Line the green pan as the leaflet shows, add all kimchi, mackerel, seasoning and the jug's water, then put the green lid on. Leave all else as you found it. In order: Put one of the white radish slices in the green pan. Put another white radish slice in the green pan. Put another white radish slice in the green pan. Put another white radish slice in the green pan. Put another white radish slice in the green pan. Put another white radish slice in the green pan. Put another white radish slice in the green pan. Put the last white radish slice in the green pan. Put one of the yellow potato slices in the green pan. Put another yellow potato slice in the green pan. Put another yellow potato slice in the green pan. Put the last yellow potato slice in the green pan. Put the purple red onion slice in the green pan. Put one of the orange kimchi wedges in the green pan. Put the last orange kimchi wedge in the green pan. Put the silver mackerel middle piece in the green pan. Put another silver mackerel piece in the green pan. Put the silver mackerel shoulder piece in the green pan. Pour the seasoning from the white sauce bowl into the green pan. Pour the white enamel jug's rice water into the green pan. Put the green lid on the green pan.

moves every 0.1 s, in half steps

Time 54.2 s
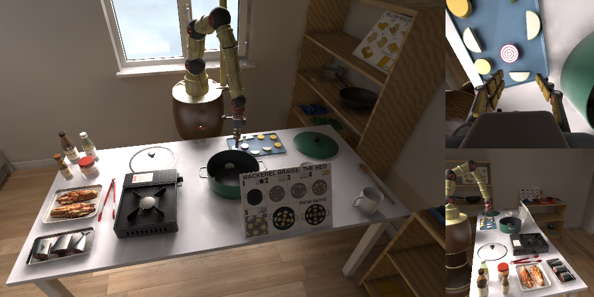C539 R525735556500600500494500400075e500570589

R499512503
R496524502
R496530502501498497500
R496532502
R498528501
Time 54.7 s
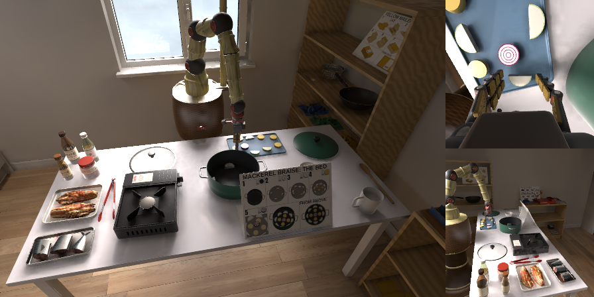C539 R525743556500600501495501400075e502575585

R498518501
R496510502
hold
Re515502485
hold
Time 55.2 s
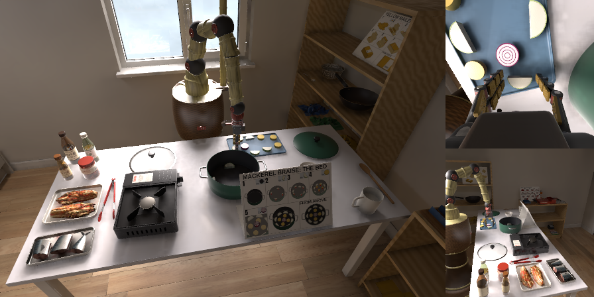C539 R525746556500600500495500400075e504577583

R499498503500500500479
hold
hold
hold
hold
